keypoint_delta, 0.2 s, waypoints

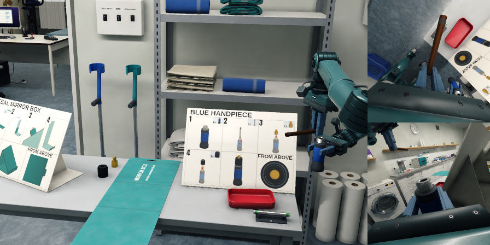R 500 598 1466, -79 0 -61, -61 0 79, 42. L 413 434 1222, 1 100 0, -32 0 95, 12. Base. Camera 745, 0 32 95, 100 -1 0

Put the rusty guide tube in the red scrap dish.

R500499500494500507507500492 L500500500504499488497499510 B492530496
